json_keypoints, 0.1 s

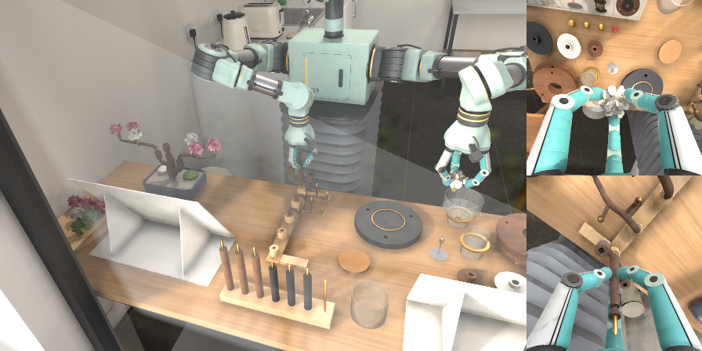R 325 -16 878, 0 0 -100, 25 -97 0, 11, tips 0 -13 146, 12 7 146, -12 7 145. L 478 434 1020, 0 0 -100, 65 -76 0, 34, tips 0 24 146, 22 -13 146, -21 -12 146. Base. Camera 1324 362 1577, -73 -38 -57, -41 91 -8
{"right": {"points": [326.0, -16.1, 998.1, 321.6, -1.1, 878.1, 329.3, -31.0, 878.1], "thumb": [0.0, -12.8, 145.7], "index": [11.6, 6.6, 145.8], "middle": [-12.3, 7.1, 145.4]}, "left": {"points": [477.6, 434.1, 1140.4, 495.1, 413.6, 1020.5, 460.1, 454.1, 1020.4], "thumb": [0.0, 24.4, 146.1], "index": [22.4, -12.9, 145.7], "middle": [-20.9, -12.0, 146.1]}, "base": [0.0, 0.0, 0.000]}

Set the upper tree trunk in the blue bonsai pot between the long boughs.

{"right": {"points": [325.6, -16.8, 1014.2, 322.7, -7.2, 894.2, 327.7, -26.6, 894.2], "thumb": [0.0, -5.7, 142.2], "index": [1.9, 1.0, 140.5], "middle": [-3.0, 1.5, 140.2]}, "left": {"points": [477.3, 434.1, 1140.4, 490.0, 419.1, 1020.5, 464.5, 448.6, 1020.4], "thumb": [1.0, 7.3, 138.3], "index": [0.7, 2.1, 132.9], "middle": [-2.9, -1.4, 137.3]}, "base": [0.0, 0.1, 0.001]}
